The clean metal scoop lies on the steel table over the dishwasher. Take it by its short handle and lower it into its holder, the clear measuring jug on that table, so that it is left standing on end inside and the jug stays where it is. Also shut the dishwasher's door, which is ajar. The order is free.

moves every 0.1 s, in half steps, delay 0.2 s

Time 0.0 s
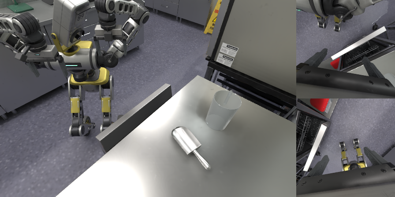C547 R398616391501600500400500496110e337577425 L459610425500600500600500504110e490585483

hold
R500494500 L500494500
R500482500e500482500 L500482500e500482500
R500466500e500464500 L500466500e500464500
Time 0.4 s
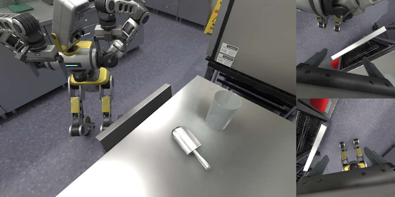C547 R398615391501600500400501496110e337577425 L459610425500600500600500504110e490585483

R500452500e502454499 L500452500e500454500
R500448500e503456501 L500448500e497454499
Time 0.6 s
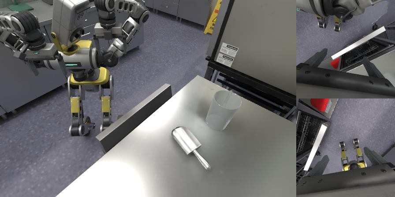C547 R398611391501600500400501496110e337574426 L459605425500600500600500504110e490581483

R500452500e502458499 L500452500e497456499
R500458500e500458500 L500458500e500458500
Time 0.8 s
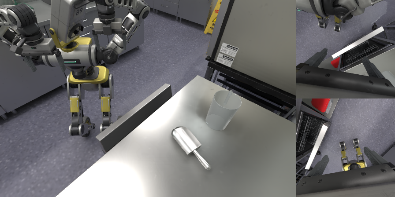C547 R398605391501600500400501496110e337569426 L459599425500600500600500505110e490576483

R500460500e500458500 L500460500e502458499
R500468500e497458499 L500468500e503462503
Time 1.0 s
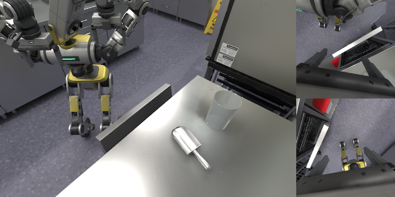C547 R398600391501600500400501496110e337565425 L459595425500600500600500504110e489572483

R500484500e496470500 L500484500e503474503
L500496500
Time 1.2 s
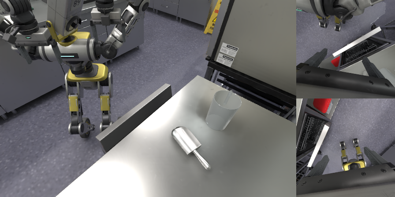C547 R398597391501600500400501496110e337560426 L459591425500600500600500504110e490567483

hold
R500498500
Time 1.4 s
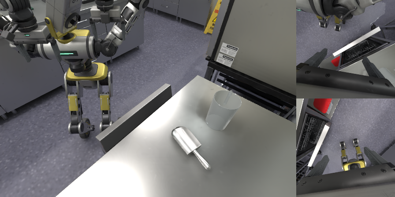C547 R398597391501600500400501496110e336558425 L459592425500600500600500504110e490566483

hold
hold
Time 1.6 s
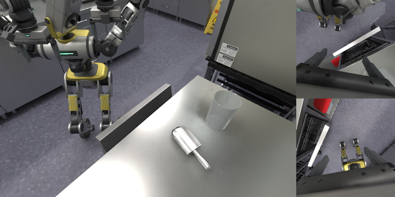C547 R398597391501600500400501496110e337558425 L459591425500600500600500505110e490566483

L502500499500498500500
L507498497496494502500
L517498495493484503500
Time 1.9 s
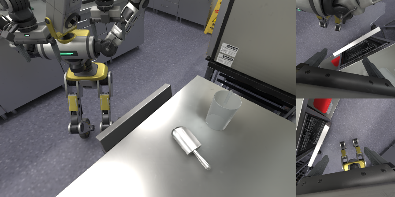C547 R398597391501600500400501496110e337558425 L459591425500600500600500505110e490566483

L528496490492476506500
L539496485488466507500
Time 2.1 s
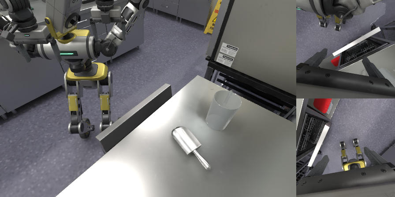C547 R398597391501600500400501496110e337558425 L461591425499600497599502510110e491567484

L551498482484458509500e526528515
L562498482483448512500e533536516
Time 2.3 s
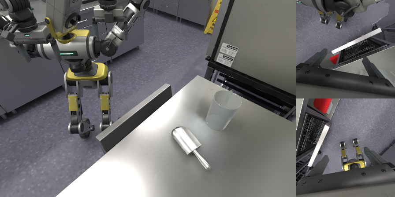C547 R398597391501600500400501496110e337558425 L463591424497600495598504518110e492569486

L571502478483440516500e533540516
L581506476483434520500e534546518
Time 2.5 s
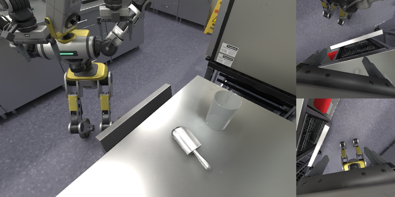C547 R398597391501600500400501496110e337558425 L469591422495599488594509534110e496573487

L592512476482430523500e536552517
L599520473483424527500e539558514
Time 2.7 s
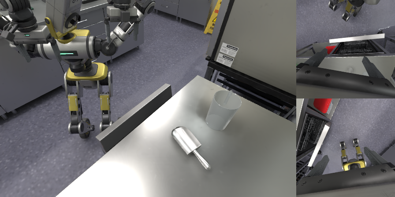C547 R398597391501600500400501496110e337559425 L479591419491597478579520558110e499577489

L603528471485420530500e539562509
L604538468488418533500e540566502
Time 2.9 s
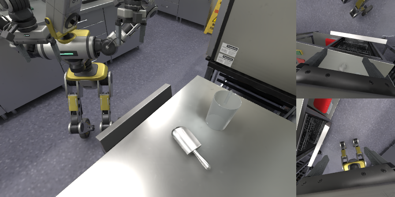C547 R398597391501600500400501496110e337559425 L490593416489594469557532576110e504584491

L604548464492416536500e539570494
L601560457492416538500e538572486
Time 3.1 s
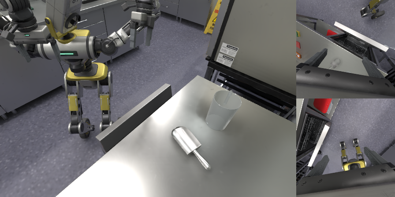C547 R398597391501600500400501496110e337558425 L498596414488592463536539585110e508591491

L596568450495416539500e534572479
L587574443499418539500e531568467
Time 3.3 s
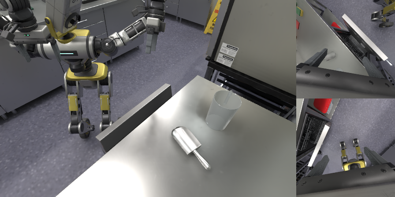C547 R398597391501600500400501496110e337559425 L509602410487589457502544590110e512599490

L576580435501420539500e529568457
L564582427502422536500e525562448
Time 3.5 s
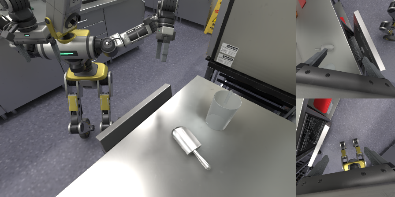C547 R398597391501600500400501496110e337559426 L519609404488587451469543585110e515606487

L551580421503426532500e520554446
L541576417503430527500e516546441
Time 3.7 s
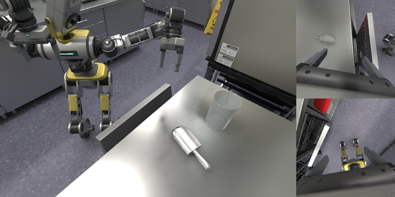C547 R398597391501600500400501496110e337559426 L528620395491585449434534568110e518613481

L528566414503434523500e512536436
L519556411502436519500
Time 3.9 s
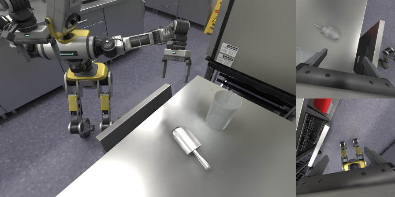C547 R398597391501600500400501496110e337558426 L533628386495585448416525549110e520618475

L512544410499440513500
Re499500498 L505532411496446511500e499512431
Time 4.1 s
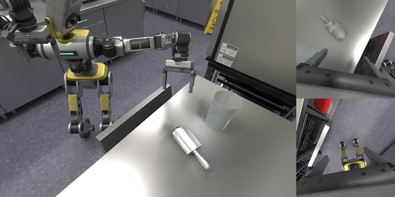C547 R398597391501600500400501496110e337559426 L534633379499586448408519533110e521621467

L500520415493450505500e494502435
Re499500498 L497506416489450500500e491492439
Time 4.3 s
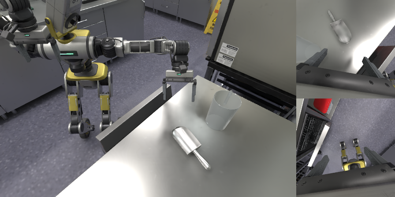C547 R398597391501600500400501496110e337559425 L535638368507586449401514509110e520623460

L495500422488456498500e487488445
L495488433486462497500e488486451
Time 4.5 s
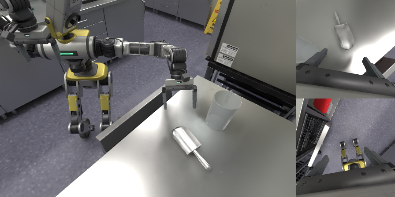C547 R398597391501600500400501496110e336558425 L535639361514584448401513495110e520622453

L494482441485466496500e487484455
L494478446484472494500e487486460
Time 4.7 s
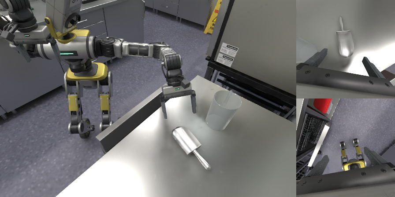C547 R398597391501600500400501496110e336559425 L535638351525581447404513476110e518620447

L496474454484476494500e488482466
L495474463485480496500e489482474
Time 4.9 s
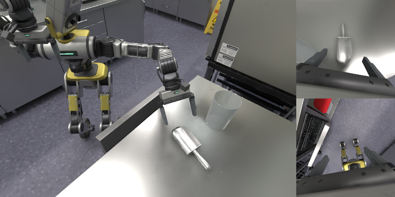C547 R398597391501600500400501496110e336558425 L534636347531578446407514467110e517619443

L496476469485484496500e491484480
L497480477489488496500e493488488
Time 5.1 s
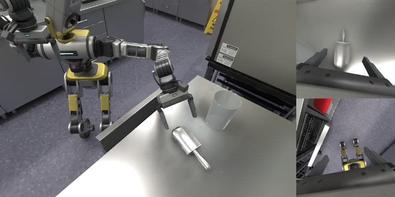C547 R398597391501600500400501496110e336559425 L534633342537575444410513458110e516617440

L498484486492492497500
L499492492
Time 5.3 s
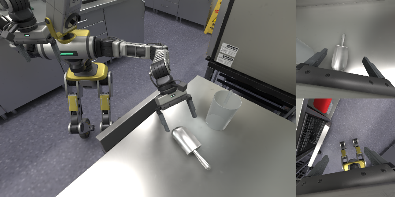C547 R398597391501600500400501496110e336559425 L533631339541571443413512453110e515615438

L498498496
hold
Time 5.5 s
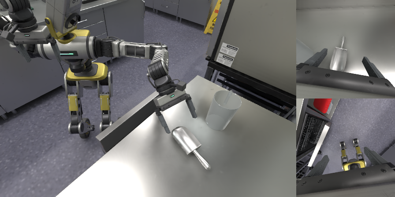C547 R398597391501600500400501496110e337559425 L533629338543569442414512450110e514615437

L500500500
hold
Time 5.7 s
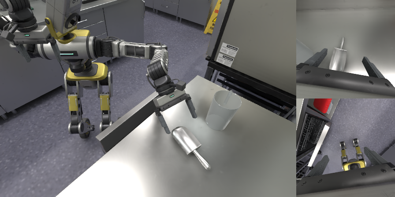C547 R398597391501600500400501496110e337559425 L533629337543569442414512450110e514615437

L504504498500498500460
L517522493499498498460
L530542485499500498460
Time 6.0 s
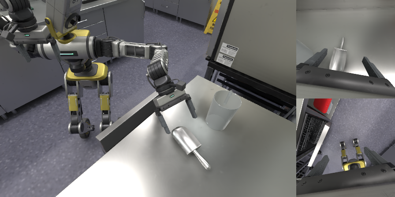C547 R398597391501600500400501496110e337559425 L534630337544569442414512450110e514615437

L543560473502500499500
L549568462502500499500
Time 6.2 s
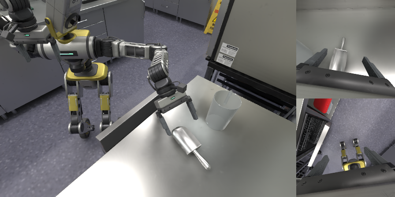C547 R398597391501600500400501496110e337559425 L537635335544569443414513450110e514616437

L548570453
L547568452499500498460
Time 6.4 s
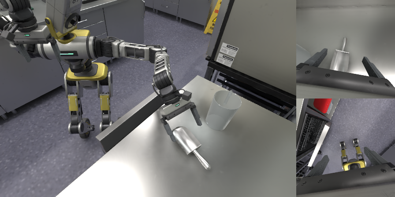C547 R398597391501600500400501496110e337559425 L543643331544569443415513450090e513618434

L541562454499500498470
L536556458499500498473
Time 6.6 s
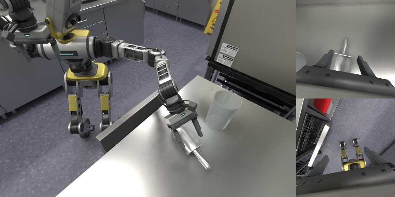C547 R398597391501600500400501496110e337559425 L548650326544569443415514450051e511620429

L527542467
L519532474500500500495
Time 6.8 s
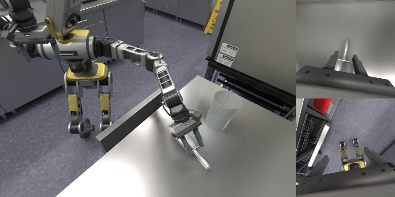C547 R398597391501600500400501496110e337559425 L550654322545569443415514450039e507622423

L514522481
L511514485
